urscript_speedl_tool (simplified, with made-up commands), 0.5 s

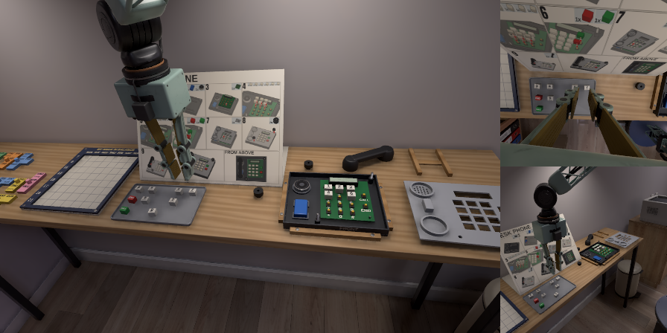R -221 427 569, 2 100 -1, 96 -2 -28, 26. Camera 520, -6 61 79, 99 11 0

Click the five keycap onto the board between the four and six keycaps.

speedl(in_tool([-0.020, -0.222, 0.012, 0.00, 0.01, 0.05]), a=5)
rq_move(217)
